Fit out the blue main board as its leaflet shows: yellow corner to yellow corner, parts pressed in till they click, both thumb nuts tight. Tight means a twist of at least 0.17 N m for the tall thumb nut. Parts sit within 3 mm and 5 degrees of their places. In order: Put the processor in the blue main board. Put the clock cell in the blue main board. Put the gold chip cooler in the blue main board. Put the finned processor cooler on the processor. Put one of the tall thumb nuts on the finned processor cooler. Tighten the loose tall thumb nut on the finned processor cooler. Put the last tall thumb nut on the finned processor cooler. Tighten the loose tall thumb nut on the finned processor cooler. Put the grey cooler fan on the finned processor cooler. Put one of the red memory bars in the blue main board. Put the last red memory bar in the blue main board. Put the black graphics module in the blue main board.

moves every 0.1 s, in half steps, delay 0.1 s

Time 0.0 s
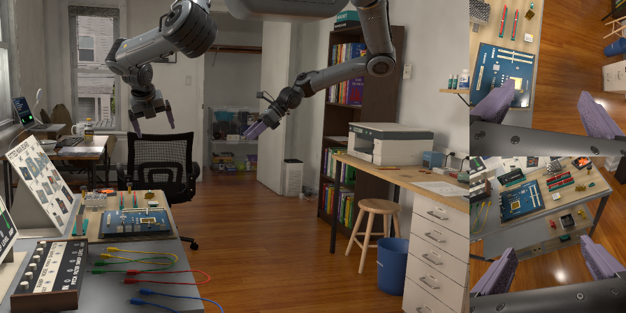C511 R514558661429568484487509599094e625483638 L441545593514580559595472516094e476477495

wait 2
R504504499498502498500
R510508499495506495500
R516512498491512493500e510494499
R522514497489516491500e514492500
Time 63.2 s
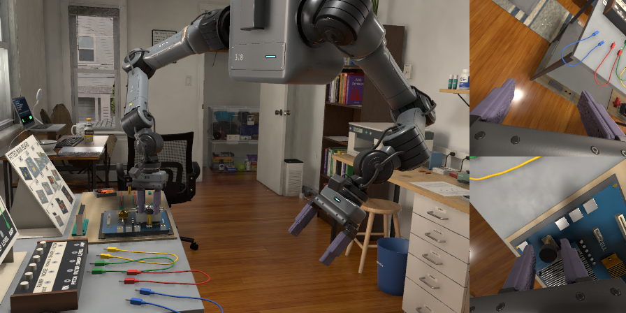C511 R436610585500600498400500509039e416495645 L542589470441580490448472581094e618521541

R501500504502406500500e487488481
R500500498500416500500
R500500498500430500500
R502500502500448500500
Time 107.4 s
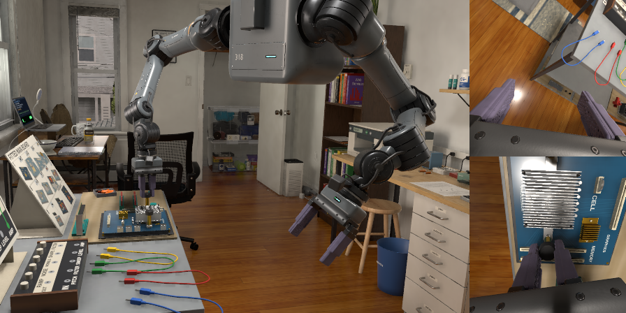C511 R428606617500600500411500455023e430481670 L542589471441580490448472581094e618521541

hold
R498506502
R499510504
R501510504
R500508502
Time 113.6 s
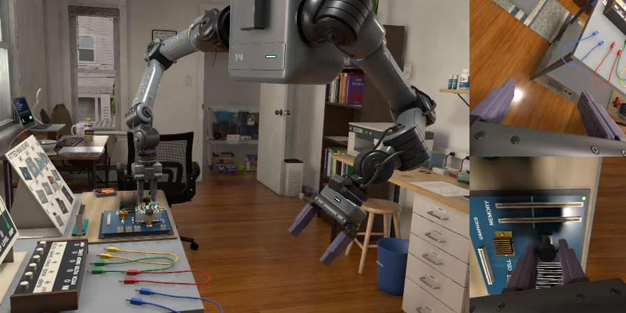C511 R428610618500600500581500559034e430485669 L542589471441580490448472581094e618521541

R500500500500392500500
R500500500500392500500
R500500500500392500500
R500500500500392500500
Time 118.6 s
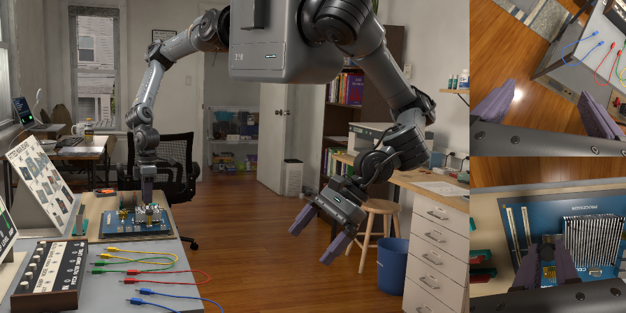C511 R428610618500600500526500403024e431485670 L542589471441580490448472581094e618521541

R500500500500562500500
R500500500500522500500
hold
hold
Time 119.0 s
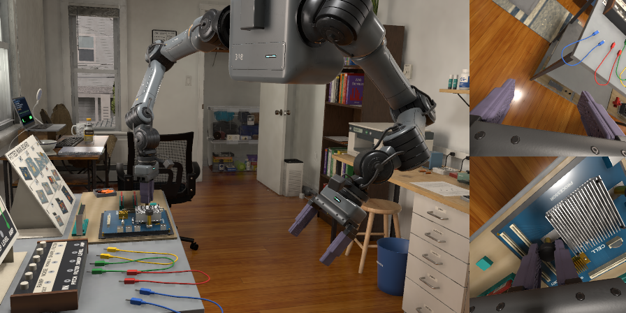C511 R428611618500600500477500403024e431486670 L542589471441580490448472581094e618521541

R500500500500498500510
hold
hold
hold
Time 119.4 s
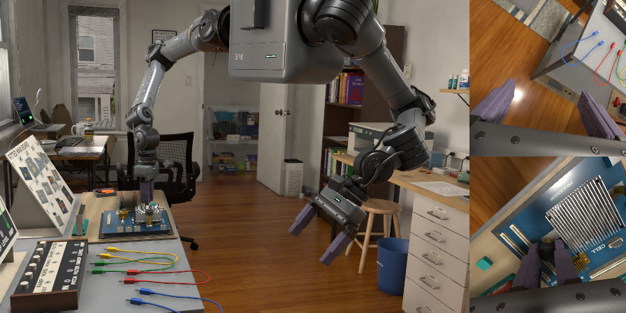C511 R428611618500600500478500403024e431486670 L542589471441580490448472581094e618521541

R500500500500492500500
R500500500500454500500
R500500500500414500500
R500500502500396500500
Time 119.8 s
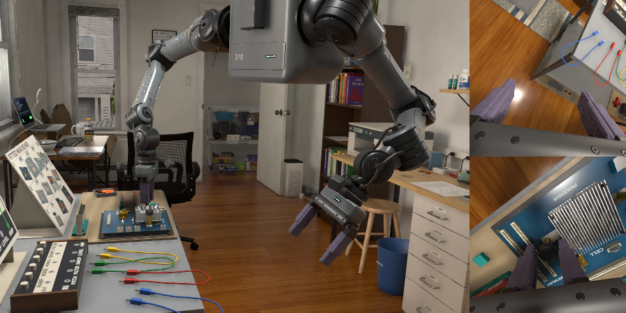C511 R428611618500600500493500400034e431486670 L542589471441580490448472581094e618521541

R500500502500392500500
R500500500500392500500
R500500500500392500500e493496495
R500500500500392500500
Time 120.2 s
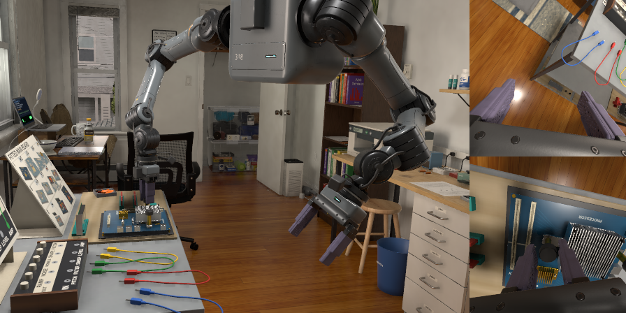C511 R428611618500600500568500426034e431485670 L542589471441580490448472581094e618521541

R498498500500392500500
R500500502500392500500
R500500500500392500500
R500500500500392500500
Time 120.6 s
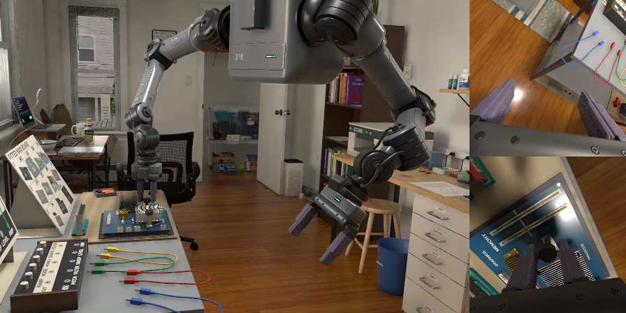C511 R428610618500600500600500501034e430484669 L542589471441580490448472581094e618521541

R500500500500392500500
R498500500500392500500
R498500500500392500500
R500500500500392500500
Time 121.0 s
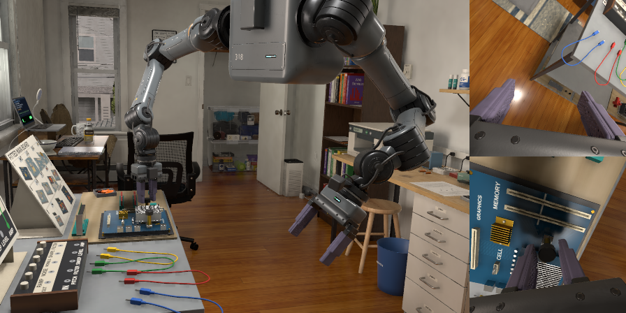C511 R428610618500600500567500574034e430484669 L542589471441580490448472581094e618521541

R500500500500392502500
R500500498500392500500
R500500498500392500500
R500500498500392500500
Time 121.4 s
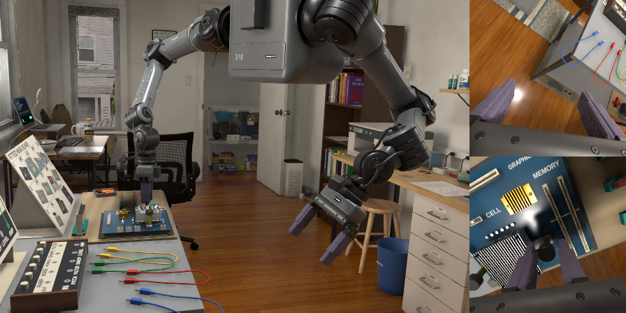C511 R428610618500600500490500600034e430485669 L542589471441580490448472581094e618521541

R500500500500392500500
R500500500500390500500
R500500500500392500500
R500500498500392500500
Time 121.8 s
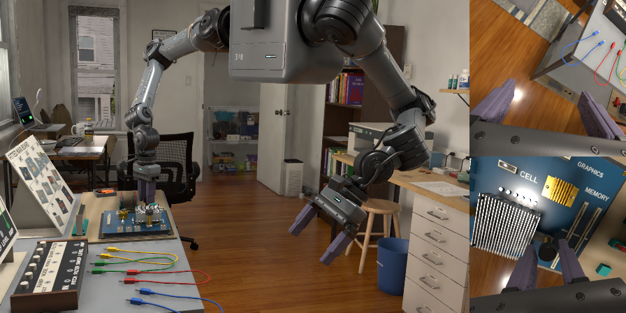C511 R428611618500600500420500560034e430485669 L542589471441580490448472581094e618521541

R500500498500392500500
R502500500500392500500e496496497
R502500502500398500500
R500500500500438500500
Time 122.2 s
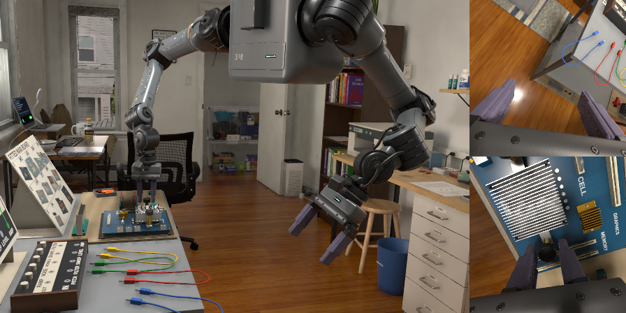C511 R428611618500600500402500481034e429484668 L542589471441580490448472581094e618521541

R500500500500480498500
hold
hold
R500500500500500500467
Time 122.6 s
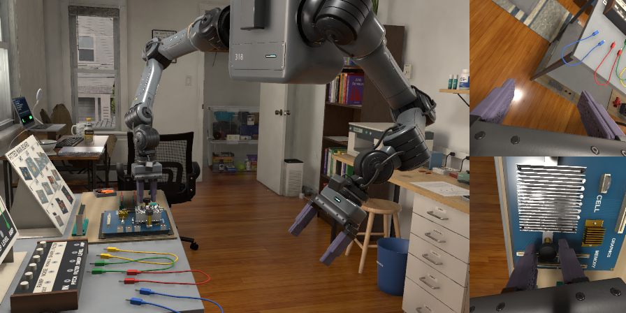C511 R428610618500600500411500454034e429484668 L542589471441580490448472581094e618521541

hold
hold
hold
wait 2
R500500500500508500500
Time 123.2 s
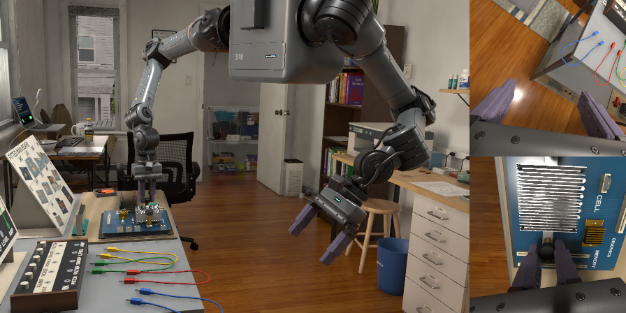C511 R428610618500600500411500454024e429484668 L542589471441580490448472581094e618521541

R500500500500546500500
R498500500500588500500
R498500500500604500500
R498500500500606500500
